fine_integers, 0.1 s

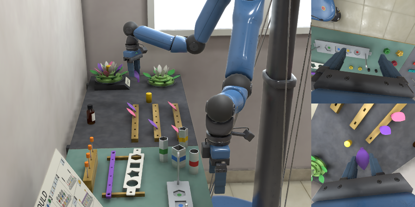R 514 -308 997, -5 4 -100, 61 79 0, 36. L 256 699 1028, 0 0 -100, 0 100 0, 94. Base. Camera 446 1746 1729, -2 -92 -40, -100 2 -1
51386,-30847,99709,-9888,-29208,-299,3553,25553,69929,102814,1,-31411,16,9400,0,0,0

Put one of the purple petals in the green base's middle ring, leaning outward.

48883,-36386,99853,-14799,-27259,-258,3439,25529,69885,102861,1,-31413,2,9400,-2,-2,-3
